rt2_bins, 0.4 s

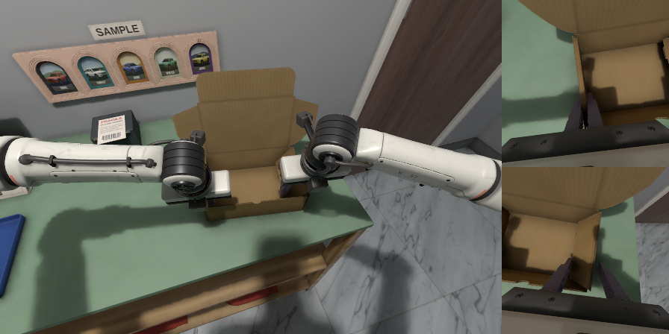R 473 -135 804, 31 1 -95, 10 -99 2, 64. L 452 97 779, 31 2 -95, 9 -100 0, 9. Base. Head -2 50. Camera 147 -3 1285, 64 -2 -77, -4 -100 0

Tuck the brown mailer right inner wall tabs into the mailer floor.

0 128 125 114 128 128 128 128 128 128 128 128 128 128 239 128 128 128 128 128
